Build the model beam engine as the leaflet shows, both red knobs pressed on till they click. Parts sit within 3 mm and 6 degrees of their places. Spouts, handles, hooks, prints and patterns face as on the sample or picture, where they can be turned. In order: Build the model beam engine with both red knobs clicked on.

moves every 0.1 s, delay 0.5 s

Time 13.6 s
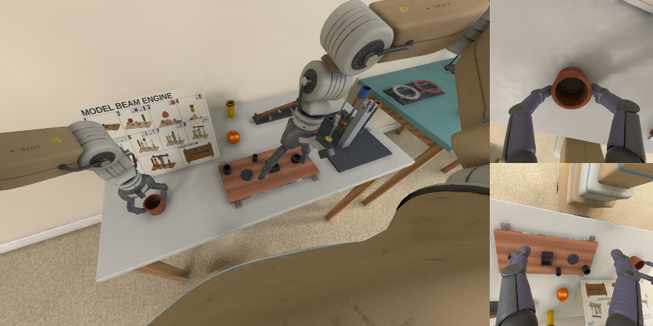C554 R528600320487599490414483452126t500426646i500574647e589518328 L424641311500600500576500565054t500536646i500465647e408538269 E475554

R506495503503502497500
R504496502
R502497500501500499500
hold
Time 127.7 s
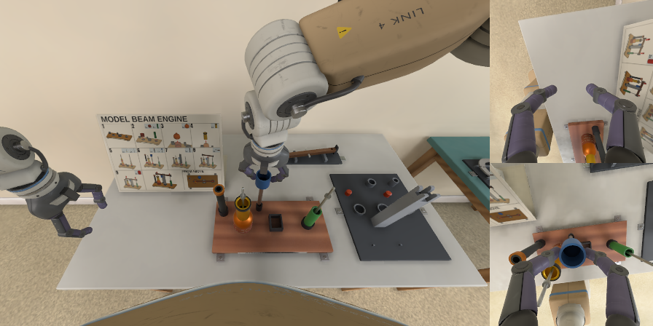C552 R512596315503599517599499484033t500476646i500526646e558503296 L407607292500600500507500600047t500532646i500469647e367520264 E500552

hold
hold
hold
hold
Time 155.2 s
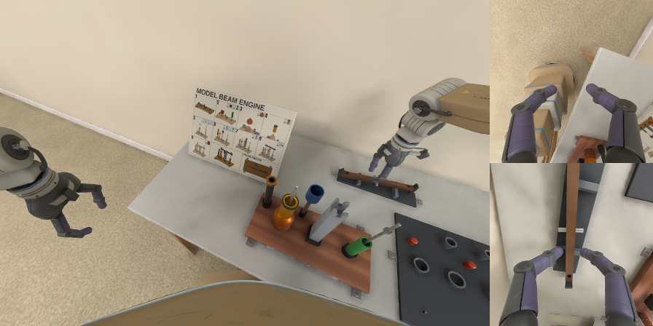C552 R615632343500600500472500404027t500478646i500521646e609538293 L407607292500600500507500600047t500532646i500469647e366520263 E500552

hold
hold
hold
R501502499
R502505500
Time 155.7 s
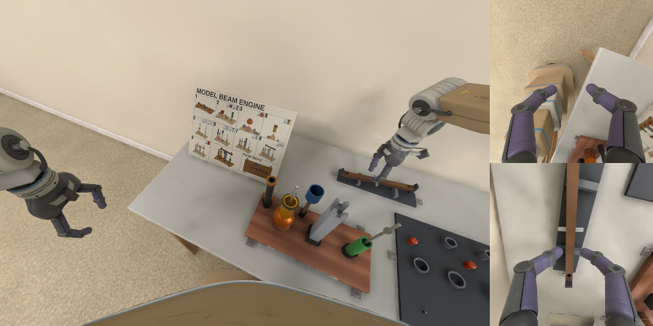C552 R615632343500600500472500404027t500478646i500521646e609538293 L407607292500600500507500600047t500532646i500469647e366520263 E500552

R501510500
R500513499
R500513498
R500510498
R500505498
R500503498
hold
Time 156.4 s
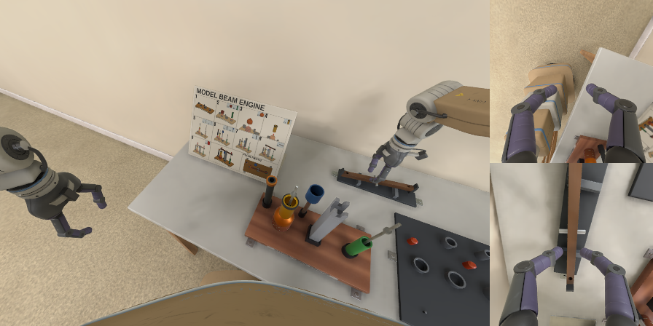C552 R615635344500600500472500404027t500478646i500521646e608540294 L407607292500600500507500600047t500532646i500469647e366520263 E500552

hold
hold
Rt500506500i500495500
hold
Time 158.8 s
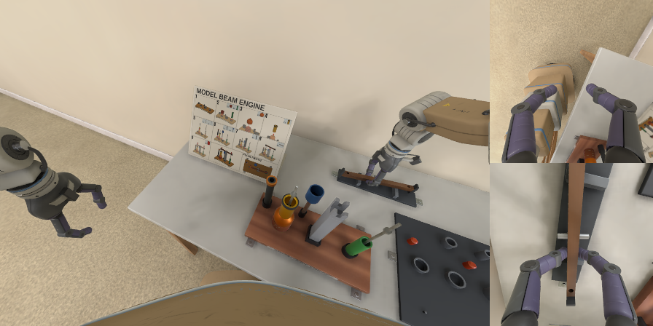C552 R616639343500600500472500404010t500488645i500515646e606544295 L407607292500600500507500600047t500532646i500469647e366520263 E500552

R471465478499503500500
R468465476499503499500e506477492
R465464475499504499500e501472494
R464465473498504500500e496470496
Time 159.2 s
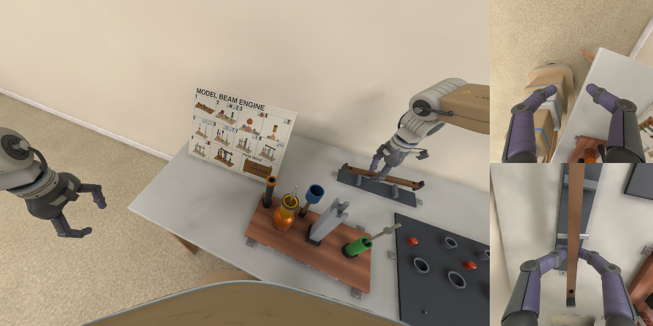C552 R614630342501600500471501404010t500488645i500515646e611537292 L407607292500600500507500600047t500532646i500469647e366520263 E500552

R465466473498504500500e492470498
R465464474498504499500e489469498
R466463475498504499500e487467497
R466463475498503500500t500527485i500459473e484465495
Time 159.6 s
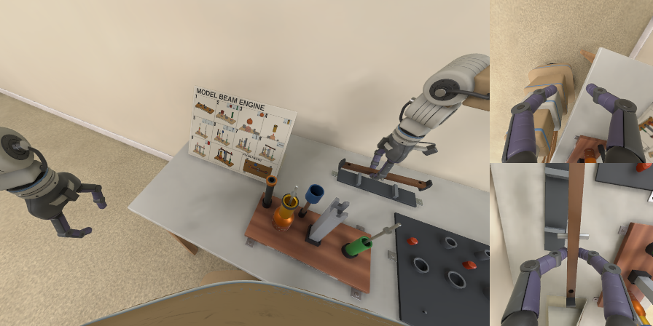C552 R602616334502600501467502406010t500488645i500515646e618527286 L407607292500600500507500600047t500532646i500469647e366520263 E500552

R466462474499503500500e482465494
R465465473e482470495
R463469473e478470494
R461473472e476473495
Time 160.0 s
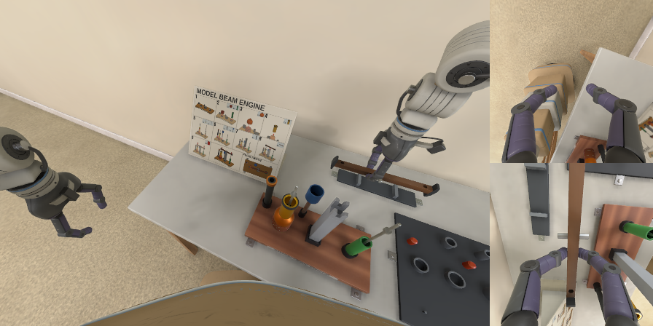C552 R587601323503600500462502408010t500488645i500515646e616513284 L407607292500600500507500600047t500532646i500469647e367520264 E500552

R459476471e476479498
R461484473e477486502
R464492475498500501500
R471502480
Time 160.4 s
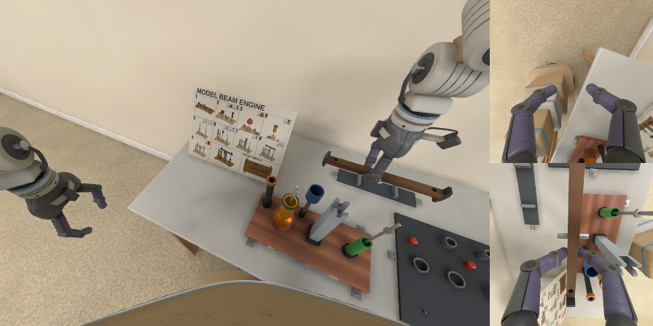C552 R572585312505600500458502409010t500488645i500514646e610499281 L407607292500600500507500600047t500532646i500469647e367520264 E500552

R481510486
R490512492
R497510496
R500506497
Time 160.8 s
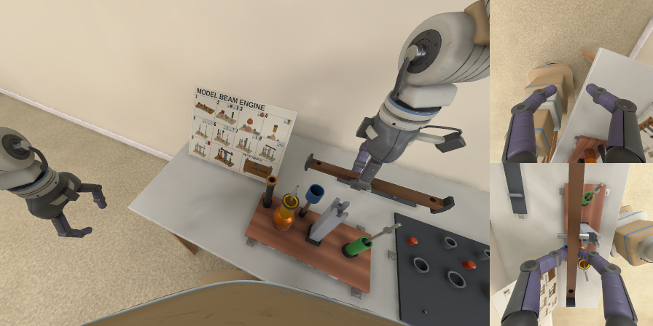C552 R556576301505600500458502409010t500488645i500514646e600489279 L407607292500600500507500600047t500532646i500469647e367520264 E500552

hold
hold
hold
hold
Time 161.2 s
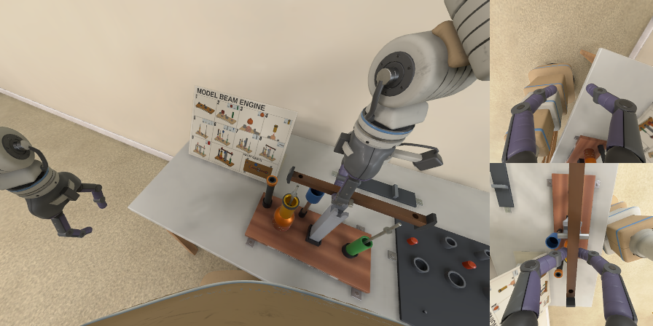C552 R547579295504600499458501409010t500488645i500514646e594489283 L407607292500600500507500600047t500532646i500469647e367520264 E500552

hold
R502499500
hold
R502499499
hold
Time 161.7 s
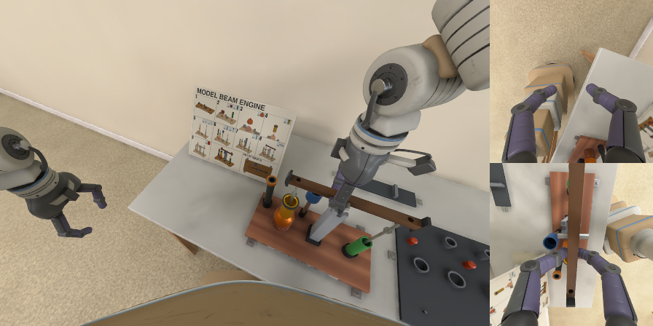C552 R546581295504600498458500409010t500488645i500514646e594490284 L407607292500600500507500600047t500532646i500469647e367520264 E500552

hold
hold
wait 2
R501500499
R502501499499500501500
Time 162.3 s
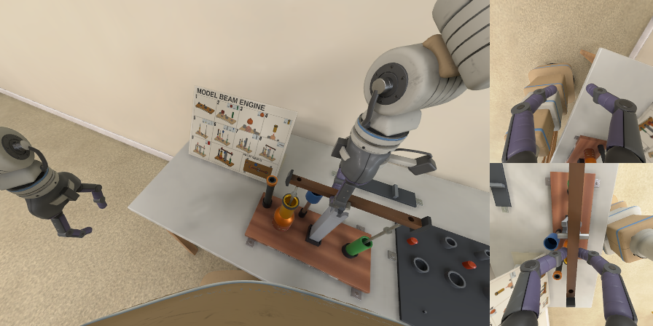C552 R547581295504600498458500409010t500488645i500514646e594490284 L407607292500600500507500600047t500532646i500469647e367520264 E500552

R503502500
R503503500499501501500
R502504500499501501500
R501505499500500501500
R501505499
R501504499
R501504499
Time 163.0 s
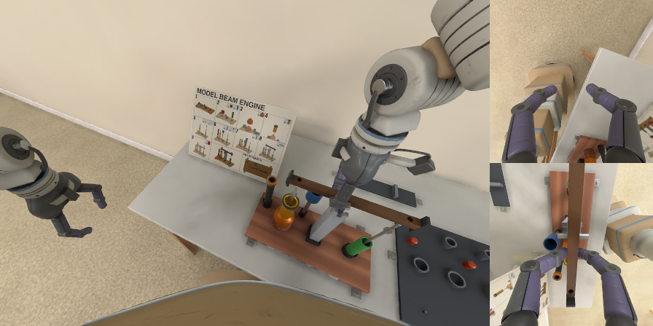C552 R547582295503600497458499409010t500488645i500514646e595491284 L407607292500600500507500600047t500532646i500469647e367520264 E500552

R501504499
R501504499
R501504498
R501505498
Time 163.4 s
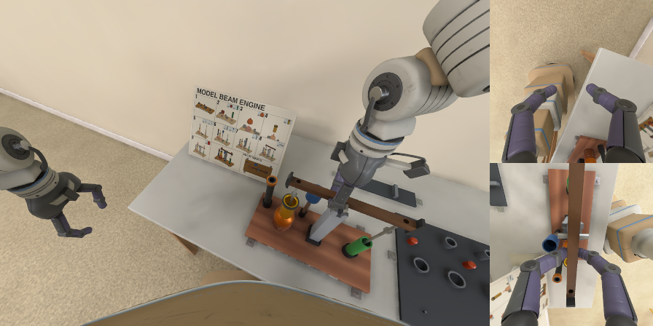C552 R547585296502600497457498410010t500488645i500514646e595493285 L407607292500600500507500600047t500532646i500469647e367520264 E500552

R501505499
R501505499
R501504499
R501504499i500459472
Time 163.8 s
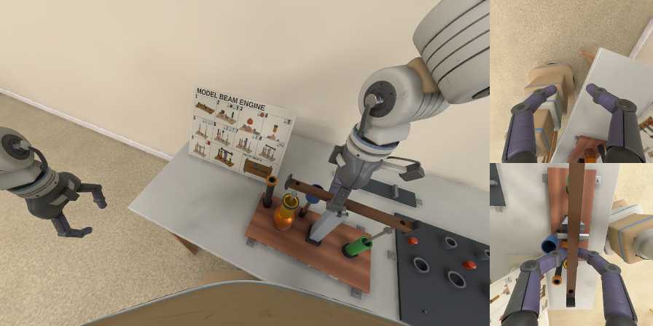C552 R547587296502600497457498410010t500488645i500514646e595494286 L407607292500600500507500600047t500532646i500469647e367520264 E500552

R501504498
R501505498
R501505499
R501504499
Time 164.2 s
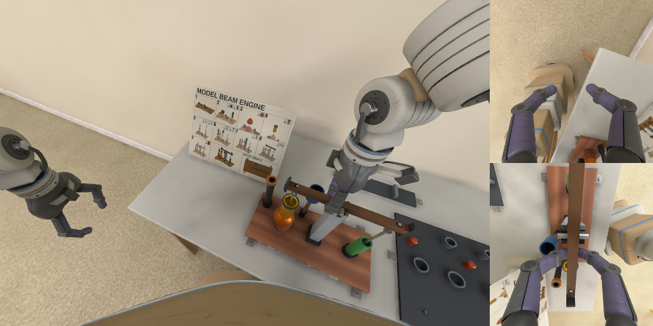C552 R547590296502600497457498410010t500488645i500514646e595496288 L407607292500600500507500600047t500532646i500469647e367520264 E500552

R501502499
R501501499
hold
hold
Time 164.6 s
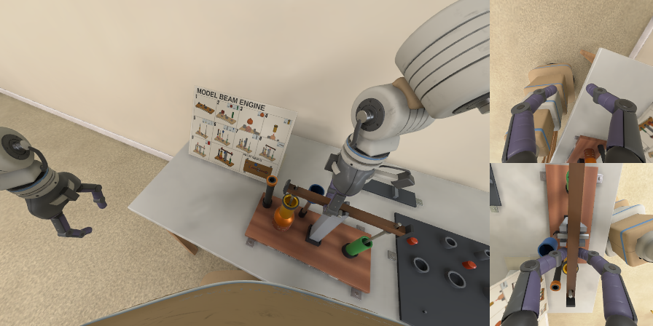C552 R547592295502600497457498410010t500488645i500514646e594497289 L407607292500600500507500600047t500532646i500469647e367520264 E500552

Rt500524487i500462475
Rt500511495i500481491
Rt500499500i500500501
Rt500498500i500502500
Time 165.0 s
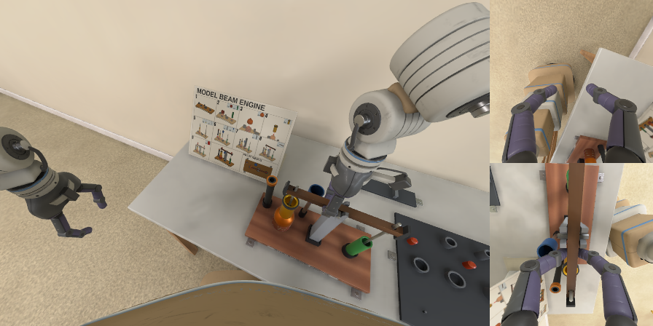C552 R547593296502600497457498410010t500488645i500514646e594499290 L407607292500600500507500600047t500532646i500469647e367520264 E500552

Rt500496500i500504500
Rt500494500i500506500
Rt500493500i500506500
Ri500503500
Rt500498500
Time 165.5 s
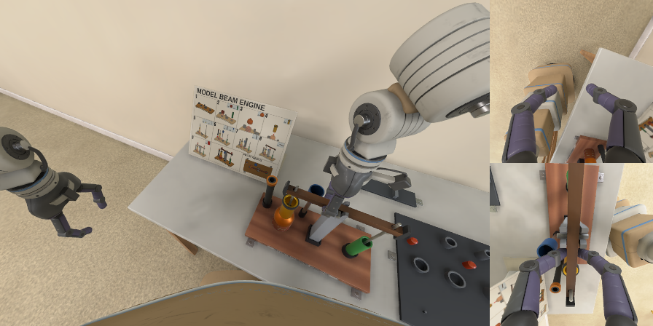C552 R547593296502600497457498410013t500486646i500516646e594499290 L407607292500600500507500600047t500532646i500469647e367520264 E500552

hold
hold
R501496498
R501491498e500493495
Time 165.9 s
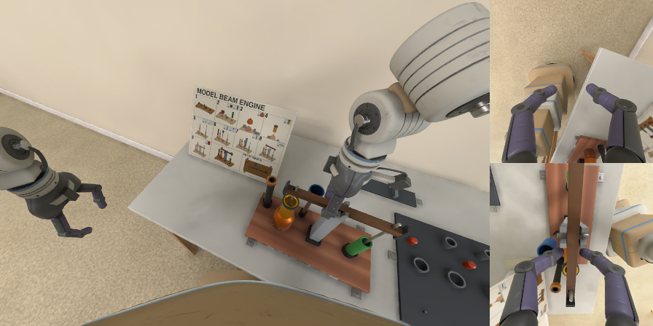C552 R547593296502600497457498410026t500479646i500521646e594499290 L407607292500600500507500600047t500532646i500469647e367520264 E500552

R501484499e501489492
R501478499e503487490
R501474499
R501473499
R501477499
R501483499
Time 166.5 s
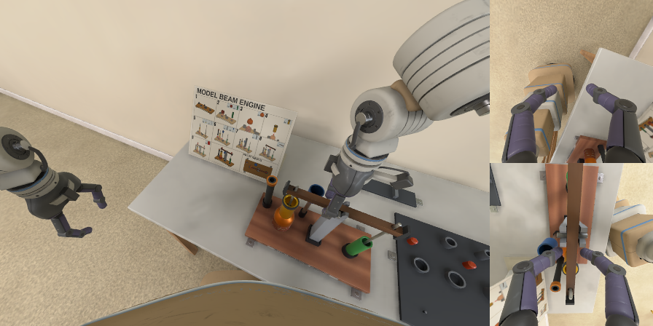C552 R547592295502600497457498410027t500478646i500522646e594497289 L407607292500600500507500600047t500532646i500469647e367520264 E500552

R501490499
hold
hold
hold
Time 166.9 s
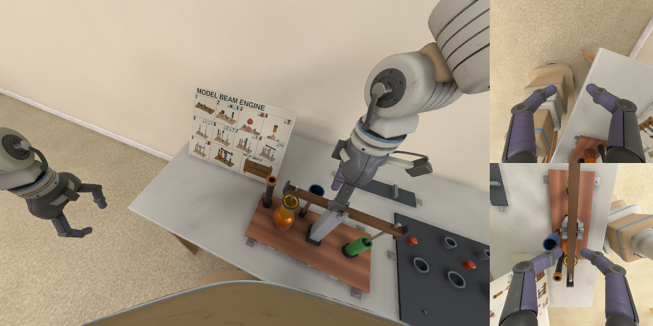C552 R547582296502600497457498410027t500478646i500522646e596491284 L407607292500600500507500600047t500532646i500469647e367520264 E500552

B498500494
B495502479
B492503461
B489504448
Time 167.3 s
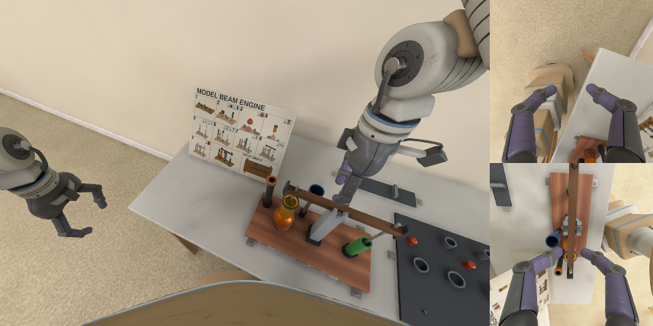C552 R547577296502600497457498410027t500478646i500522646e596489282 L407607292500600500507500600047t500532646i500469647e367520264 E500552

B487505442
B487505441
B489504450
B493502465
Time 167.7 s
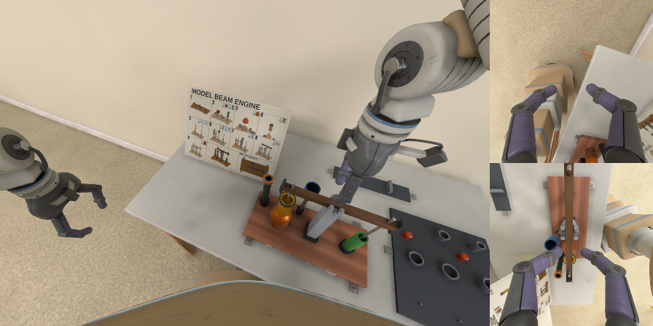C552 R547577295502600497457498410027t500478646i500522646e595489283 L407607292500600500507500600047t500532646i500469647e366520262 E500552

B497501484
hold
hold
hold
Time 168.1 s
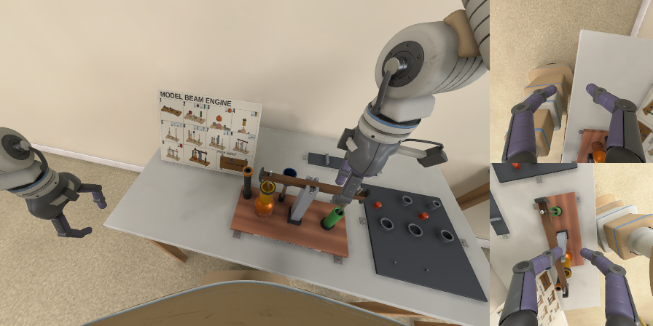C552 R547577296502600497457498410027t500478646i500522646e595489284 L407607292500600500507500600047t500532646i500469647e366520262 E500552

hold
R501499498
hold
hold
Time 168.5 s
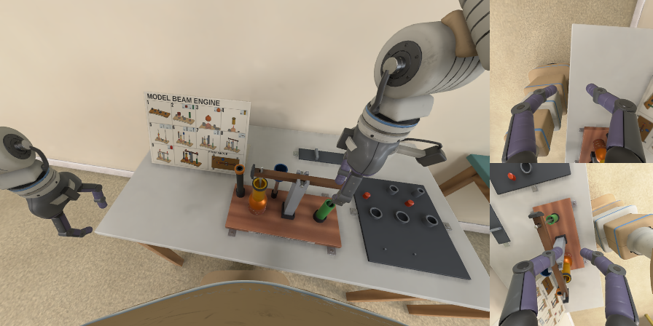C552 R547577296502600497457498410027t500478646i500522646e596489282 L407607293500600500507500600047t500532646i500469647e367520264 E500552

R507499501t500499500i500501500
R515500503
R526502507
R535504510
R542506513
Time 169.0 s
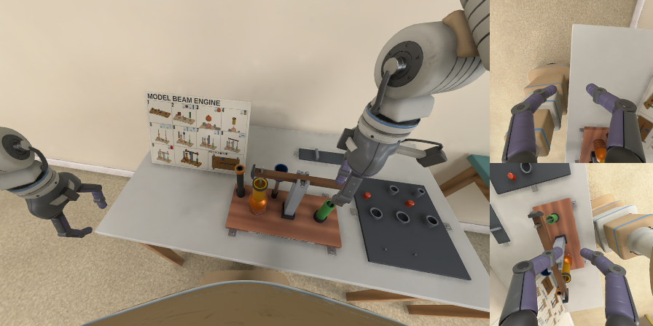C552 R547577296502600497457498410027t500478646i500522646e596489282 L407607292500600500507500600047t500532646i500469647e367520264 E500552

R547510516501499500500
R545516517501498500500e524515492
R543523519501497500500
R539529520501497500500
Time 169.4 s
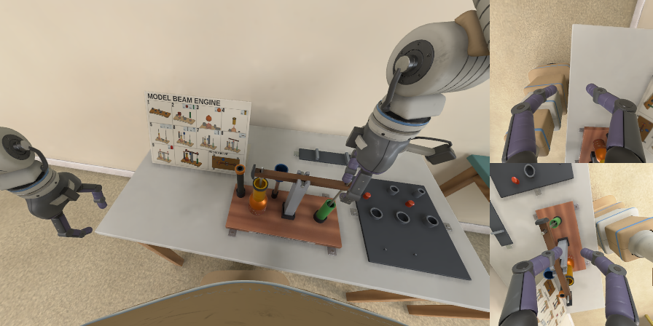C552 R553578298502600497457498410029t500477646i500522646e601491280 L407607292500600500507500600047t500532646i500469647e367520264 E500552

R536534520502497500500
R533537520502497500500
R532538519502497500500
R531537519e508529507
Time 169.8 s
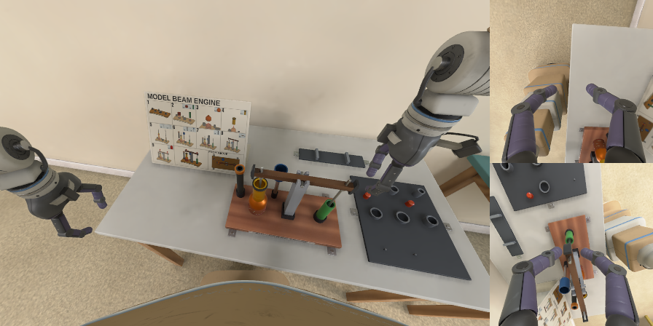C552 R571583305501600497459498409029t500477646i500523646e613497276 L407607292500600500507500600047t500532646i500469647e367520264 E500552

R531537519502498500500e508533507
R531538518502498500500e506534507
R529538516502498500500e502530507
R525537514e500528507
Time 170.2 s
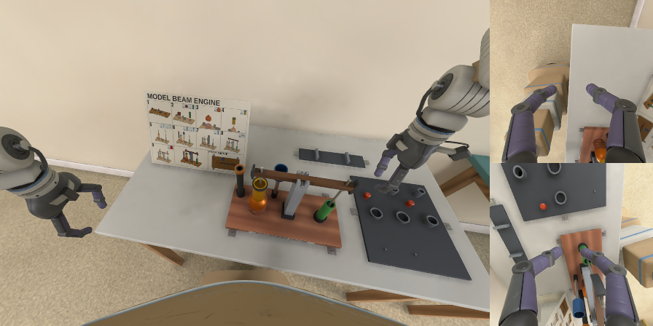C552 R587597314500600498463498407029t500477646i500523646e620507277 L407607292500600500507500600047t500532646i500469647e367520264 E500552

R519534511e497528508
R512529507e497523507
R506525503
R502518501
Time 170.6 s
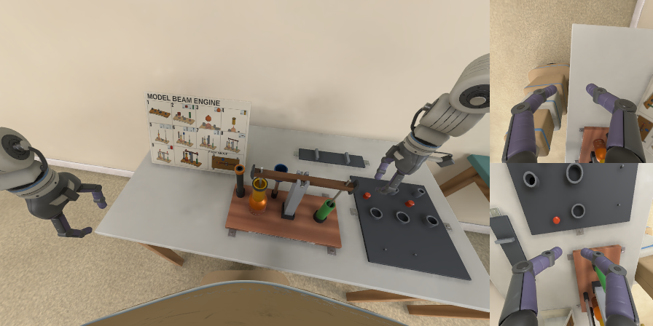C552 R601614322499600499466498406029t500477646i500523646e623521279 L407607292500600500507500600047t500532646i500469647e366520264 E500552

R500511500
R499505500
R500500499
hold
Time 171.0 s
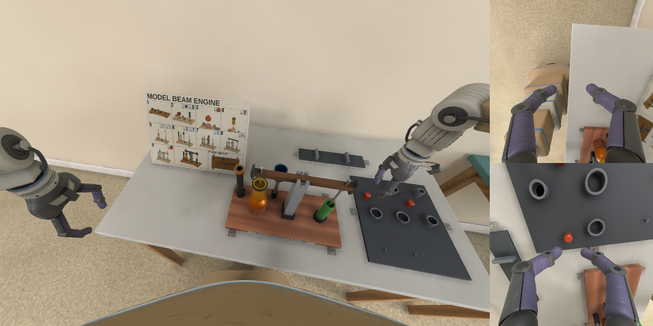C552 R609629327499600499467499406029t500477646i500523646e623532282 L407607292500600500507500600047t500532646i500469647e366520263 E500552

hold
hold
hold
R499498499
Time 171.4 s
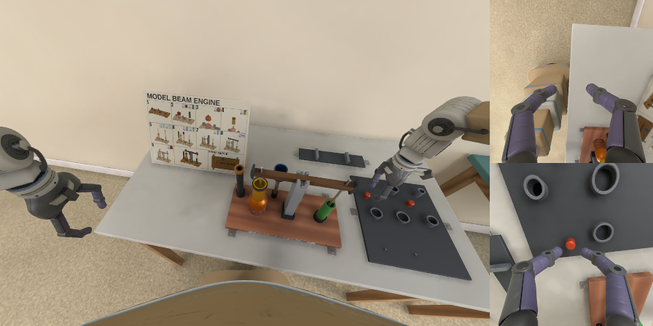C552 R610635328499600500467499406029t500477646i500523646e622535283 L407607292500600500507500600047t500532646i500469647e366520263 E500552

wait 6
R500502499
R500506499500500499500
R500510500
R500513500
R500513499
R500510498
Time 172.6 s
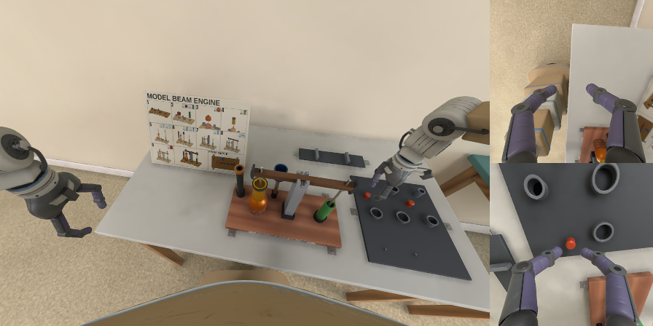C552 R610635328499600500467500406029t500477646i500523646e622535283 L407607292500600500507500600047t500532646i500469647e366520263 E500552

R500505499
R500502499
R500500499
hold
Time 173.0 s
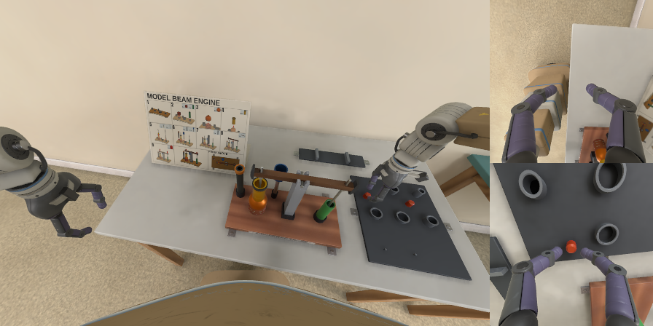C552 R610640328500600500467500406029t500477646i500523646e621538285 L407607292500600500507500600047t500532646i500469647e367520263 E500552

R500499499
hold
Rt500504500i500496500
hold
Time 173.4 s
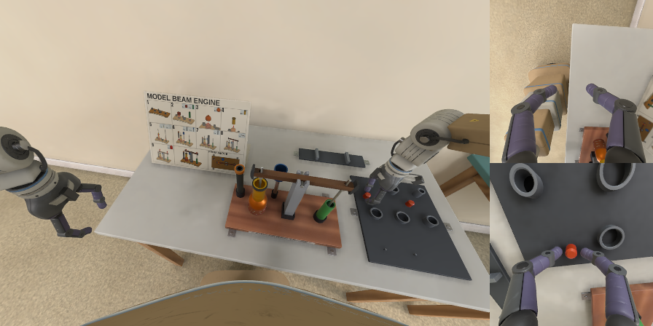C552 R610643328500600500467500406029t500477646i500523646e620540285 L407607292500600500507500600047t500532646i500469647e366520263 E500552

Rt500504500i500496500
Rt500504500i500496500
Rt500504500i500496500
Rt500504500i500496500
Rt500504500i500495500
Rt500503499i500494498
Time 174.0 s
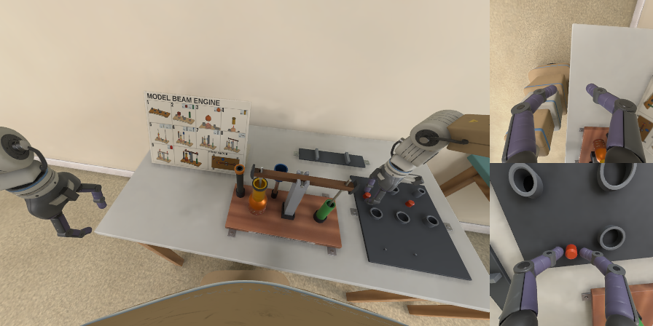C552 R610643328500600500467500406024t500480646i500520646e620540285 L407607292500600500507500600047t500532646i500469647e366520263 E500552

Rt500507497i500488495
Rt500511495i500483492
hold
Rt500512495i500483493
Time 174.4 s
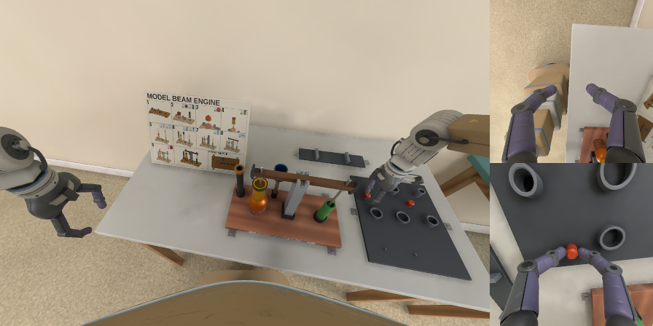C552 R610643328500600500467500406016t500484646i500517647e620540285 L407607292500600500507500600047t500532646i500469647e366520263 E500552

hold
hold
R500494499
R500489499
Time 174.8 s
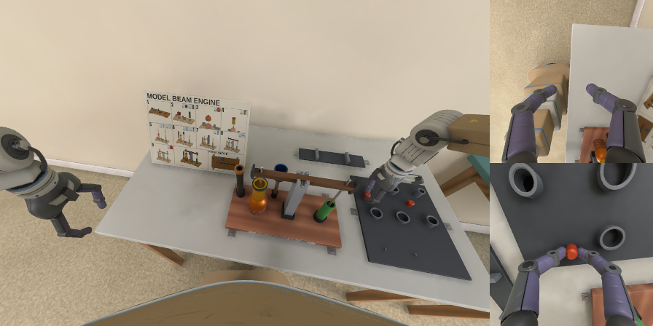C552 R610643328500600500467500406013t500485646i500515646e620540285 L407607292500600500507500600047t500532646i500469647e366520263 E500552

R499483499
R496478498
R489474499
R483471499
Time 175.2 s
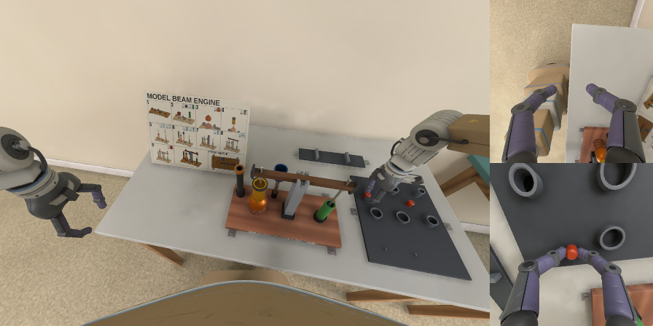C552 R610643328500600500467500406012t500485645i500515646e620540285 L407607292500600500507500600047t500532646i500469647e366520263 E500552

R475469499
R468468499
R462468499e487481510
R459467499
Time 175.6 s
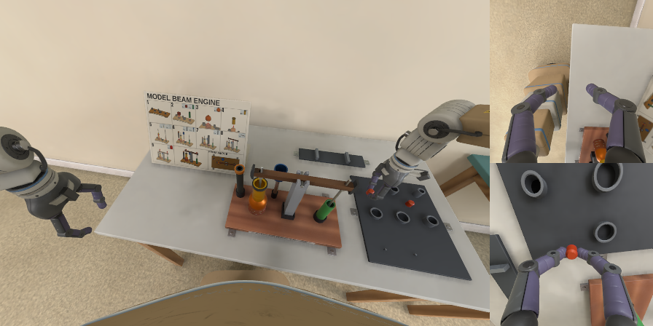C552 R609636328500600500467500406012t500485645i500515646e621536284 L407607292500600500507500600047t500532646i500469647e366520263 E500552

R458466499
R458468498e476477513
R458468497e474474512
R458466497e471471510
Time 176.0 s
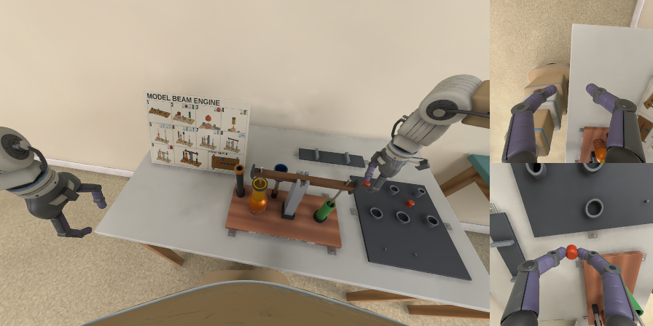C552 R597623328500600500467501406012t500485645i500515646e620530284 L407607292500600500507500600047t500532646i500469647e367520263 E500552

R460466496e471474508
R460466495e470473505
R460467494e469473503
R459468493e469476502
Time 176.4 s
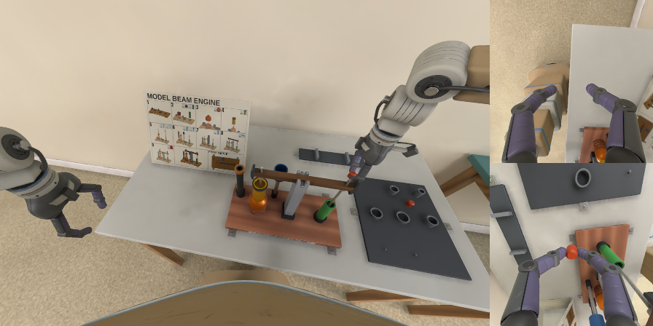C552 R579609328501600500467501406012t500485645i500515646e613521289 L407607292500600500507500600047t500532646i500469647e367520263 E500552

R458470492e466476499
R457472490e464478498
R457475490e465484499
R455477489
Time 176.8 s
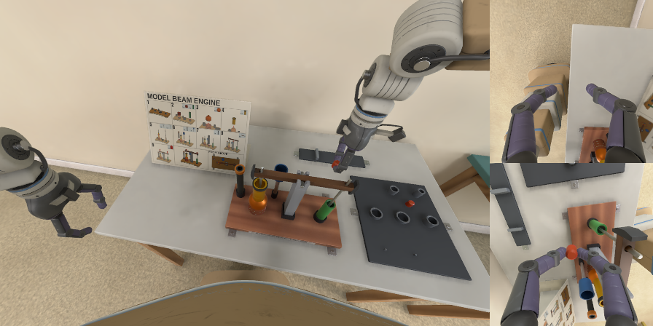C552 R561594326501600500467501406012t500485645i500515646e601508292 L407607292500600500507500600047t500532646i500469647e367520263 E500552

R453481489
R454486489e460490495
R457491490e461492493
R463497491
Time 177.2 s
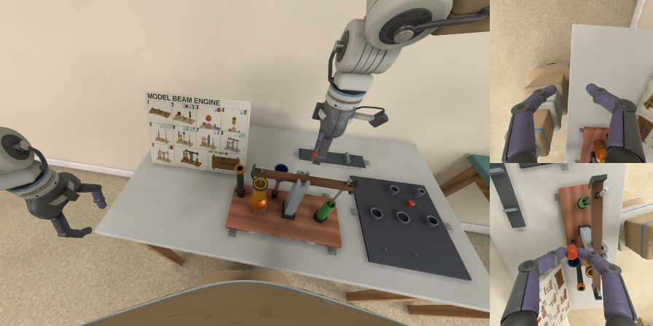C552 R542582323501600500467500406012t500485645i500515646e587497291 L407607292500600500507500600047t500532646i500469647e367520264 E500552

R472506493
R482513495
R492513497
R499510498
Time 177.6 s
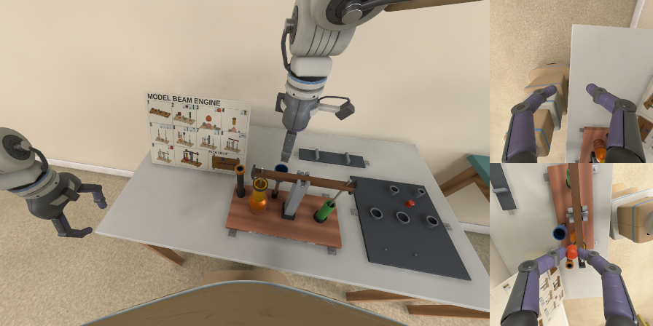C552 R522575318501600500467500406012t500485645i500515646e570493290 L407607292500600500507500600047t500532646i500469647e367520264 E500552

R501505498
hold
hold
hold
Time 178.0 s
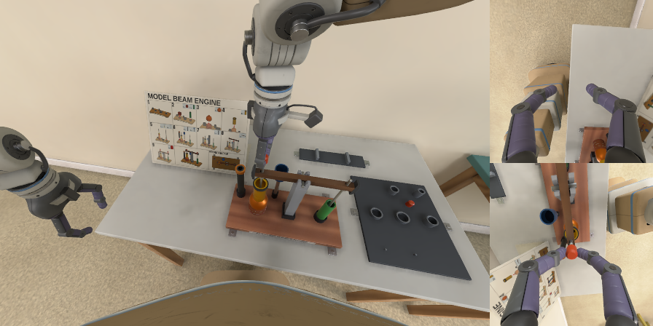C552 R511579316501600500467500406012t500485645i500515646e559494290 L408607292500600500507500600047t500532646i500469647e367520264 E500552

hold
R503499499
hold
hold
hold
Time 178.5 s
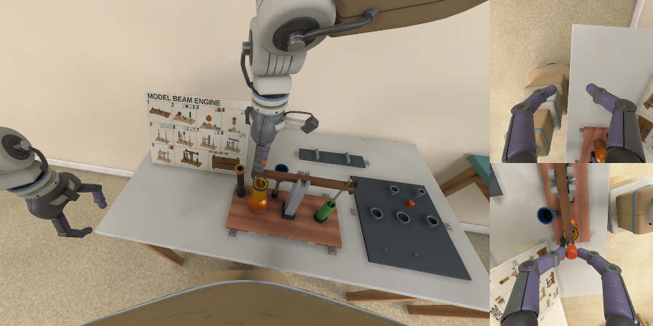C552 R510581316500600500467500406012t500485645i500515646e558496291 L407607292500600500507500600047t500532646i500469647e367520264 E500552

hold
hold
Ri500484494
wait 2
R502500499
R502501499501500500500
R502501499
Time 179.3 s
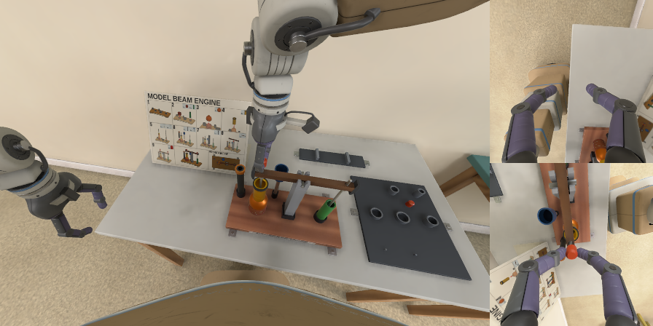C552 R511581316500600500467500406012t500485645i500515646e559496291 L407607292500600500507500600047t500532646i500469647e367520264 E500552

R502501499501500500500
R501502499
R501503499
R501503499
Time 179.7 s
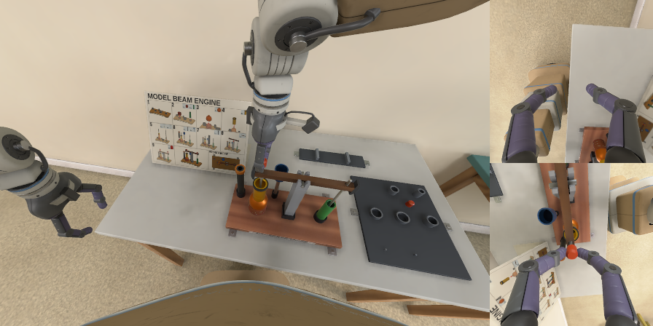C552 R511581316500600500467500406013t500486645i500515646e559496291 L407607292500600500507500600047t500532646i500469647e367520264 E500552

R502503498
R502503498
R501503499
R501502499
